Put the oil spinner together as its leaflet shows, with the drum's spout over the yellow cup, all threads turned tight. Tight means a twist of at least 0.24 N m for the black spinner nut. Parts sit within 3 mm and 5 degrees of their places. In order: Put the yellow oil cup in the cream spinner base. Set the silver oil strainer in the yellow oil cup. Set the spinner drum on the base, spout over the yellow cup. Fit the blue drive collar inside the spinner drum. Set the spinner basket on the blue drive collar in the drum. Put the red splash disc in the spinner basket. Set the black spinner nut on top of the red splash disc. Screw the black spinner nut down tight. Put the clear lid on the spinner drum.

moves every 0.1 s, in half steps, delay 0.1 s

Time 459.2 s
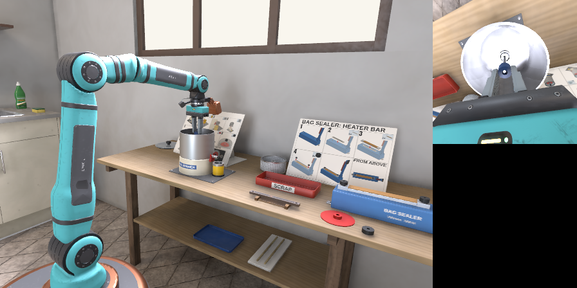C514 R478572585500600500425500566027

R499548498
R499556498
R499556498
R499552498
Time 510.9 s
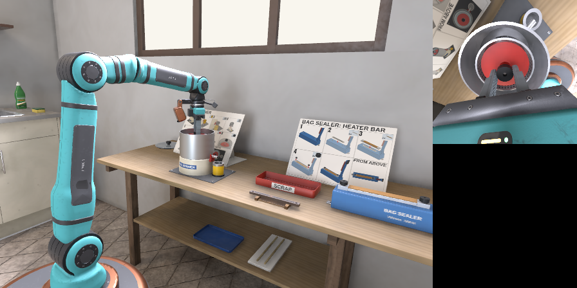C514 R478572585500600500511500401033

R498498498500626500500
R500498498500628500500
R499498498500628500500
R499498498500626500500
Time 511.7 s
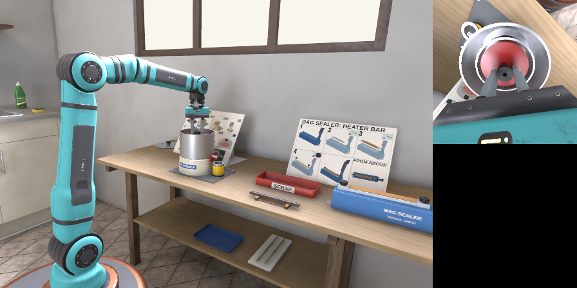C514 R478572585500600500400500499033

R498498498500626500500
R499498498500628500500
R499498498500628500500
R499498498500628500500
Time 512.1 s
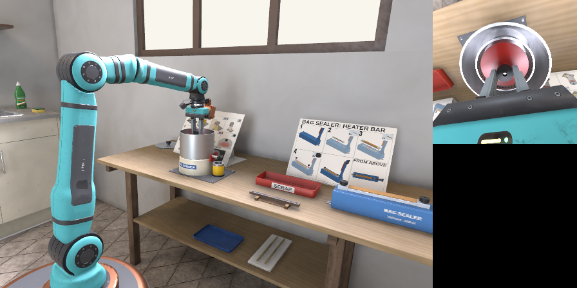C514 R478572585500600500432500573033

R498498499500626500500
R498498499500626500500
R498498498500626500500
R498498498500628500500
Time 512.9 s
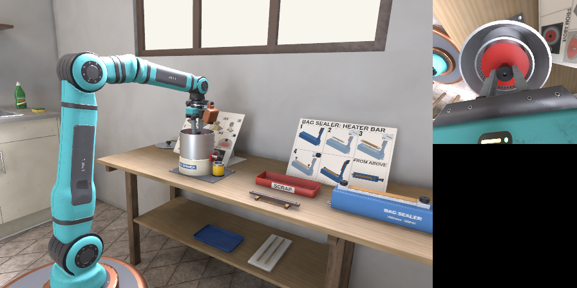C514 R478572585500600500586500552033

R498498499500626500500
R498498499500628500500
R498498498500620500500
R498498498500582500500
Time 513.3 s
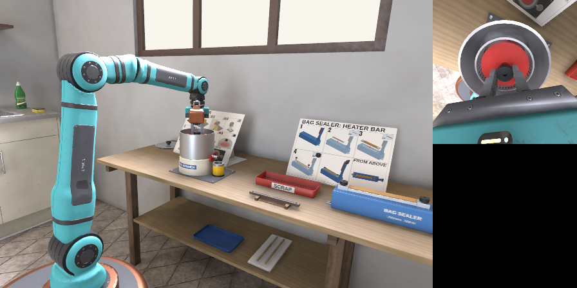C514 R478573585500600500596500473033

R499498498500538500510
R499498498500508500509
hold
hold
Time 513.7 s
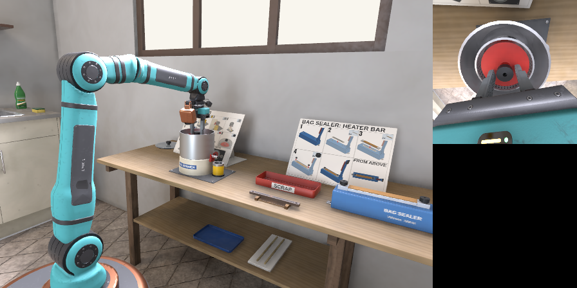C514 R478573585500600500590500457042

R499498498500492500500
R499498498500454500500
R499496498502410499500
R499496498502382499500
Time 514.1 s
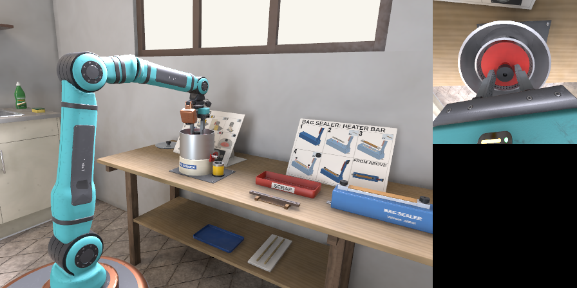C514 R478573585500600500596500474042

R500496498500374500500
R498498498500372498500
R499498498500372498500
R499498497500374500500
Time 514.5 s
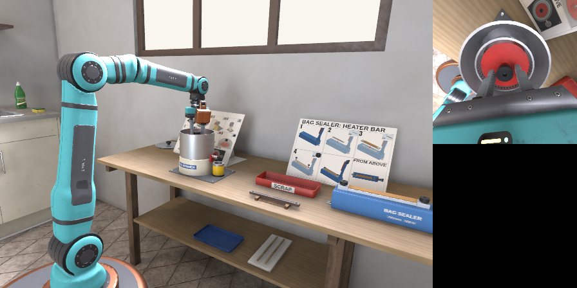C514 R478573585500600500585500553042

R500498497500374500500
R499498498500374500500
R499496498502372499500
R499496498502372499500
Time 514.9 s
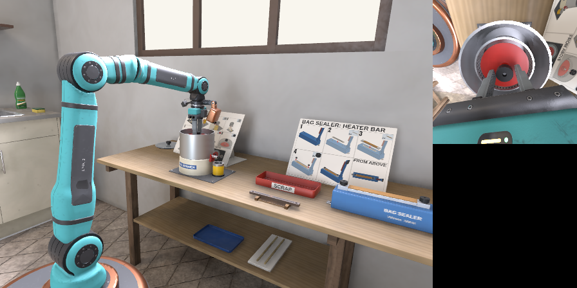C514 R478573585500600500518500598042

R500498498500374500500
R498498498500374500500
R499498497500374500500
R499498497500372500500
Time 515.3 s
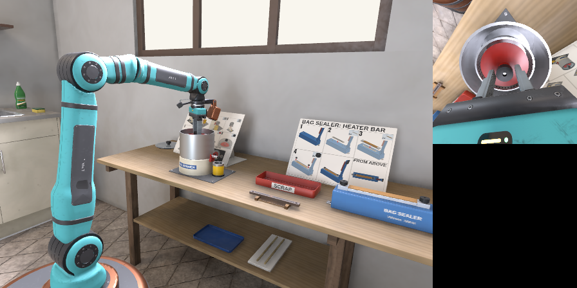C514 R478573585500600500439500579042

R500498497500372500500
R499498498501374502500
R499498498501374502500
R500496498500374500500
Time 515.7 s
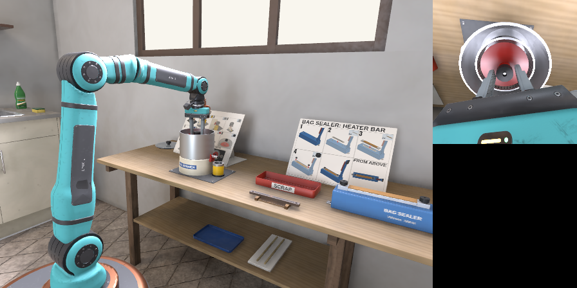C514 R478573585500600500400500508042

R500496498500372500500
R499498498500372500500
R499498497502374501500
R500498497500374500500
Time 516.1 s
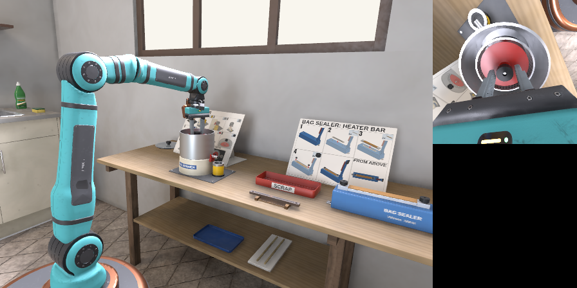C514 R478573585500600500427500431042

R500498497500374500500
R499498498498372501500
R499498498500374500500
R500498500500374500500
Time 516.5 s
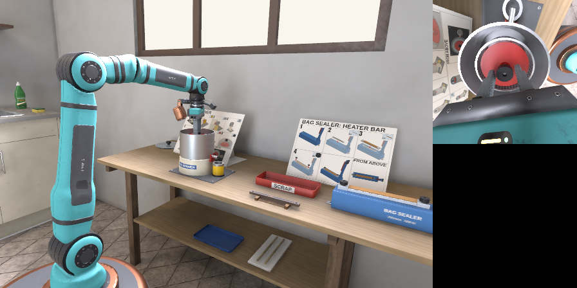C514 R478573585500600500502500400042

R498496498500380500500
R499498497500418500500
hold
hold
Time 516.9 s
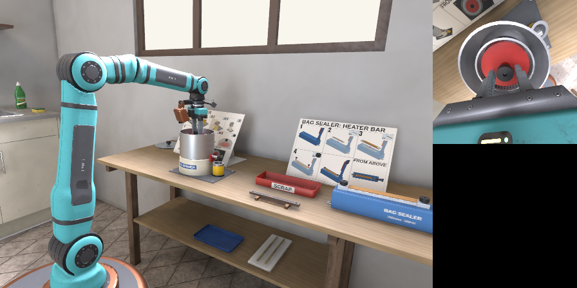C514 R478573585500600500563500422042

hold
R498496499500500500460
R498496499500500500460
R498496499500500500467
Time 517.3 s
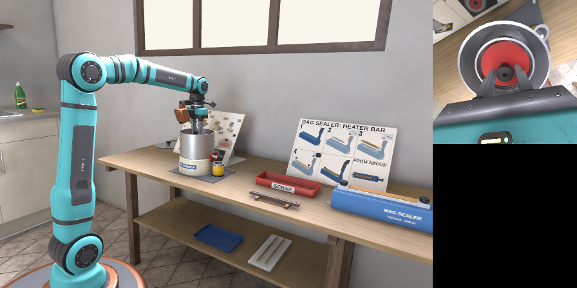C514 R478573585500600500564500423033

hold
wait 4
R498498499500546500500
R498498499500592500500
R498498499500622500500
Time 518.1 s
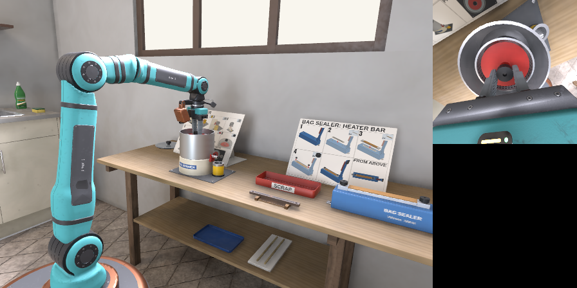C514 R478573585500600500550500413033

R499498497500626500500
R500498498500628500500
R500498498500628500500
R500498498500628500500
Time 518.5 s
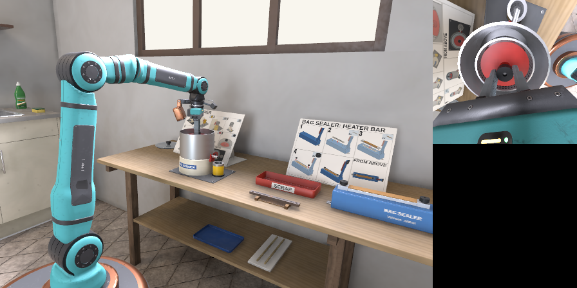C514 R478573585500600500469500405033

R499498498500626500500
R499498498500626500500
R499498499500626500500
R499498497500628500500
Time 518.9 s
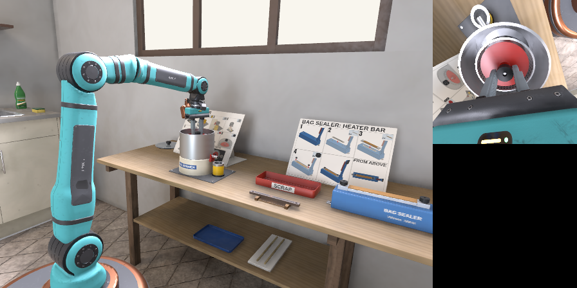C514 R478573585500600500409500458033

R499498497500628500500
R498498498500628500500
R498498498500626500500
R499498498502626499500
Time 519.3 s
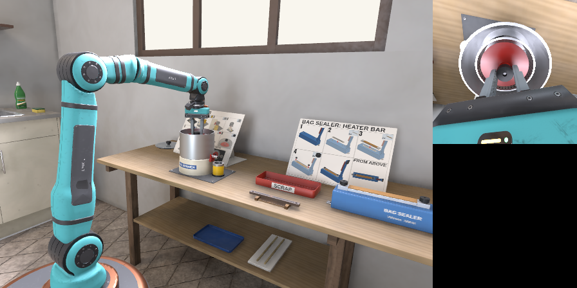C514 R478573585500600500413500549033

R499498498502626499500
R499498498500628500500
R498498499500628500500
R498498499500628500500
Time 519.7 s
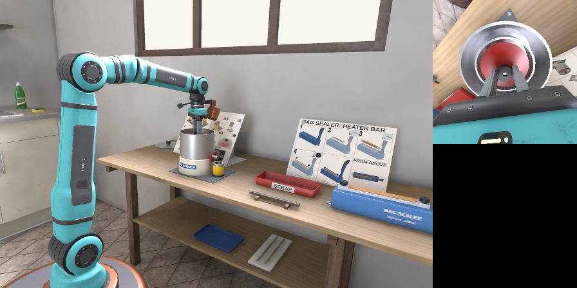C514 R478573585500600500468500595033

R498498498500626500500
R498498498500626500500
R498498498500626500500
R497498499500628500500
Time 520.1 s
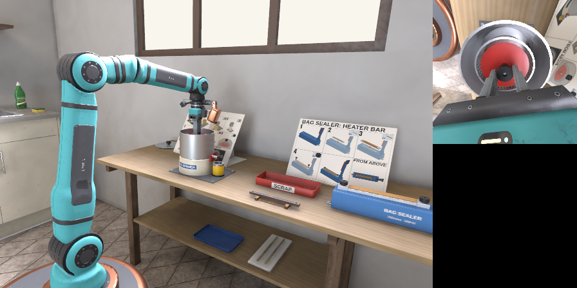C514 R478573585500600500548500588033

R499498498500628500500
R499498499500628500500
R498498499500626500500
R498498499500626500500
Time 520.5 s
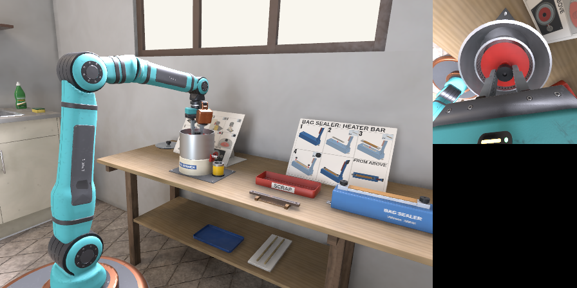C514 R478573585500600500597500523033

R498498500500620500500
R498498500500582500500
R499498498500538500510
hold
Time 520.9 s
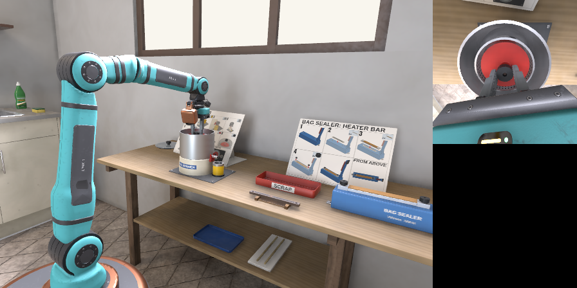C514 R478573585500600500591500458033

hold
hold
R499496498500490500500
R499496498500452500500
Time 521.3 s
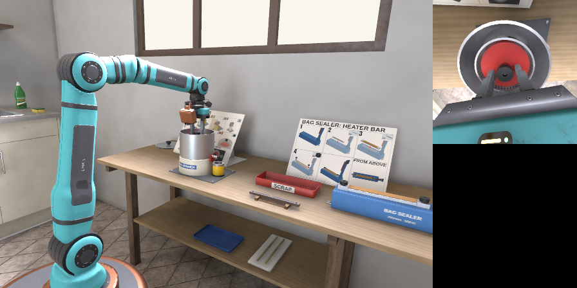C514 R478573585500600500590500457043

R499498498500410500500
R499498498500382500500
R498498498500374500500
R498498498502372498500
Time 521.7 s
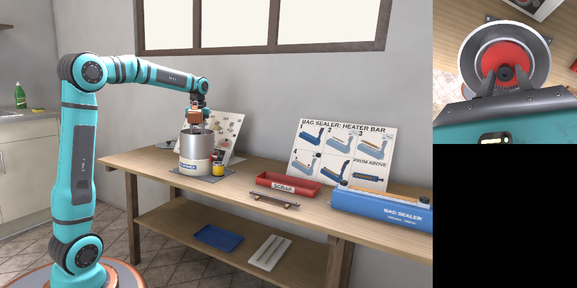C514 R478573585500600500599501514043

R499498498502374499500
R499496497501374498500
R500496497500374500500
R499498498500372500500
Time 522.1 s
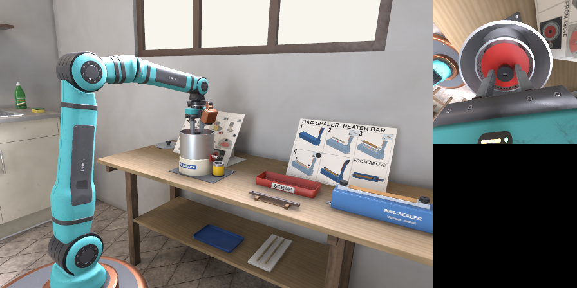C514 R478573585500600500556500583043

R499498498500372500500
R499498498500372500500
R500498498500374500500
R500498498502374500500
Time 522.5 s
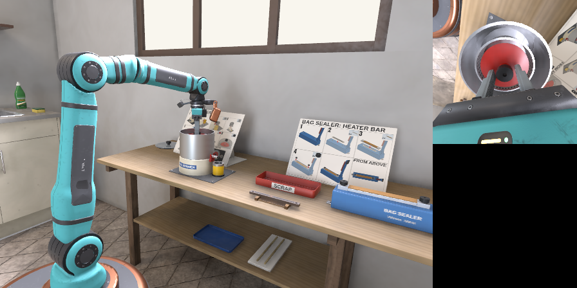C514 R478573585500600499476501597043

R499496497502374501500
R499496497500374500500
R499498499500374500500
R499498498500372500500
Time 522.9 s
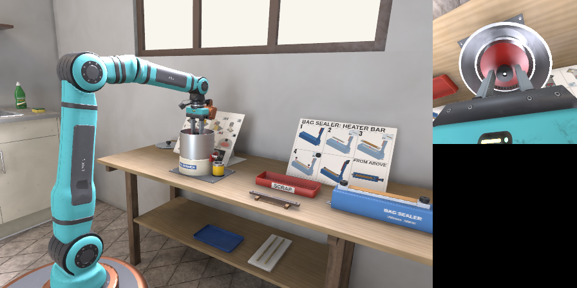C514 R478573585500600499412500548043

R499498498502372499500
R500496498502372500500
R500498498500374500500
R500498498500374502500
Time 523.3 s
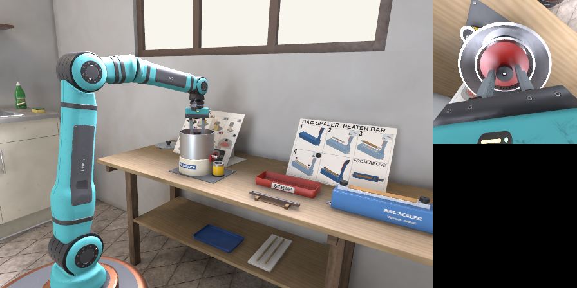C514 R478573585501600500406501467043

R499498497499374502500
R500498497500374500500
R499498498500374500500
R499498498500372500500
